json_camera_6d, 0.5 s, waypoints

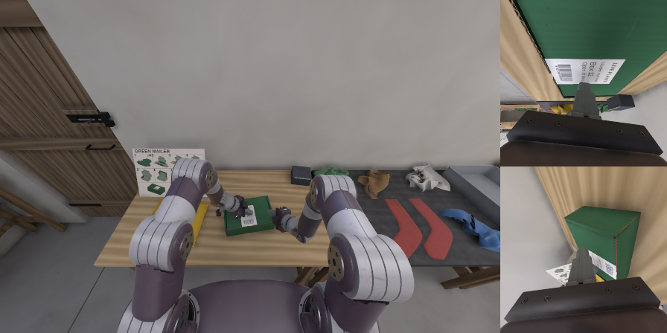R 102 223 816, -44 -8 89, 0 100 9, 0. L -3 232 841, 57 46 68, -7 -80 60, 0. Base. Camera 854, 0 -73 -69
{"right": {"position": [0.102, 0.223, 0.816], "rotation": [0.896, -0.045, 0.441, 0.005, 0.996, 0.093], "gripper": 0.000}, "left": {"position": [-0.003, 0.232, 0.841], "rotation": [-0.822, 0.385, 0.420, -0.068, -0.798, 0.599], "gripper": 0.000}, "base": [0.000, 0.000, 0.000]}

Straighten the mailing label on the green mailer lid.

{"right": {"position": [0.117, 0.136, 0.900], "rotation": [0.874, 0.155, 0.460, 0.040, 0.922, -0.386], "gripper": 0.000}, "left": {"position": [-0.004, 0.215, 0.855], "rotation": [-0.822, 0.385, 0.421, -0.068, -0.799, 0.598], "gripper": 0.000}, "base": [0.000, 0.000, 0.000]}
